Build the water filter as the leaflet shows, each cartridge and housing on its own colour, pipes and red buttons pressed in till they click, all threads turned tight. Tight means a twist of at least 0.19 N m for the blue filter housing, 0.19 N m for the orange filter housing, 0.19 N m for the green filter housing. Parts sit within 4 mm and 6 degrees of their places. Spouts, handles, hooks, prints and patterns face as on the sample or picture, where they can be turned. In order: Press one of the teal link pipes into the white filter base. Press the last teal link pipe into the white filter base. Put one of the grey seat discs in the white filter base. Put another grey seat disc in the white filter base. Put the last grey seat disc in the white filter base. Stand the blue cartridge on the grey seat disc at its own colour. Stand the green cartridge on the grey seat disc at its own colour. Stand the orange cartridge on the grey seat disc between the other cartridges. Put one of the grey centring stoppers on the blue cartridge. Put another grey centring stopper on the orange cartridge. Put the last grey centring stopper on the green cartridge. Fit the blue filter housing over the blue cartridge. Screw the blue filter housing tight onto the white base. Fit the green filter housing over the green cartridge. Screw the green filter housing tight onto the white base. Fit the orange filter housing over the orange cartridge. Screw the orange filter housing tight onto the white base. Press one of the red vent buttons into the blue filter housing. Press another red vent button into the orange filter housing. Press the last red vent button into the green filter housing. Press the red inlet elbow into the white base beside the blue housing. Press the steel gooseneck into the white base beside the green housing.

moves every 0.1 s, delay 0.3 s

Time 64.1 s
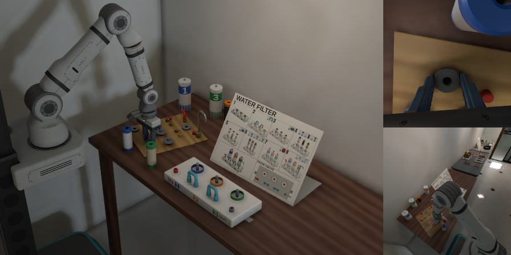C533 R456840755500600500434500575039e430693739

R513472485
R522477474500500500500
R529484465
R533489461
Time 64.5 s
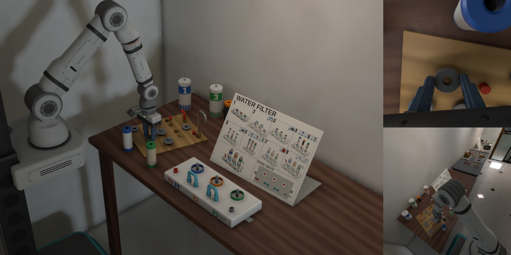C533 R457832753500600500434500575039e427687735

R535491460
R535491460
R534491460
R534491460
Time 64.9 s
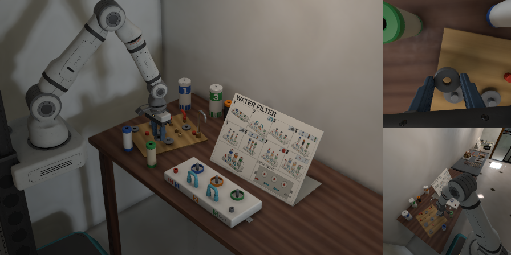C533 R469824739500600500434500575039e428683723

R534491460
R535491460
R535492460
R533496461
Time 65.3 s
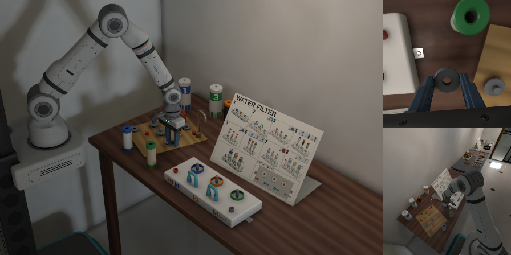C533 R484820721500600500433500575039e433684711

R531500464
R525503472
R517505481
R508503490
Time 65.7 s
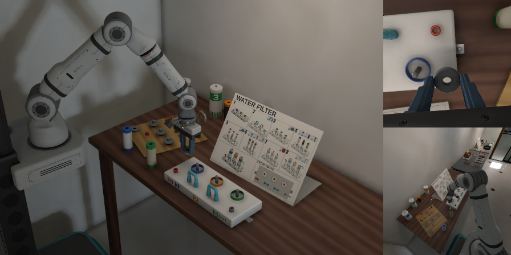C533 R498817704500600500433500575039e438688701

hold
R500500500
hold
hold
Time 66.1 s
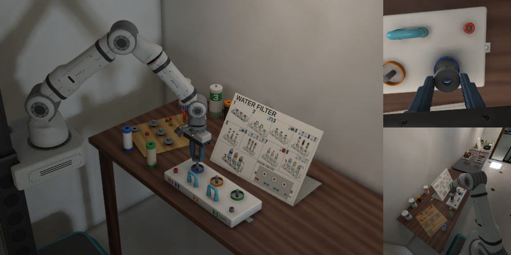C533 R506819695500600500433500575039e442693696

R500504501
R501509501
R501514501
R500517500
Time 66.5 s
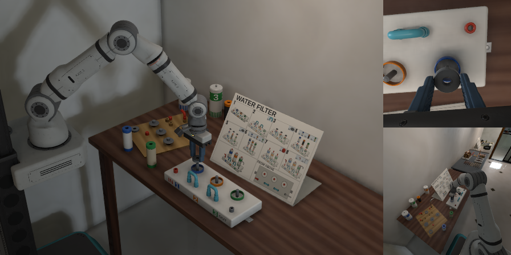C533 R507819695500600500433500575039e442693696

R500517500
R500516500
R500511500
R500506500500500500518
